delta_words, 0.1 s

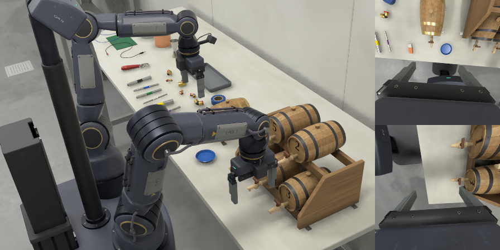R 98 881 962, 0 100 0, 89 0 45, 110. L -54 770 1371, 0 100 0, 44 0 -90, 110. Camera 1887, -5 56 83, 100 9 0

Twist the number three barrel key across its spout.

done
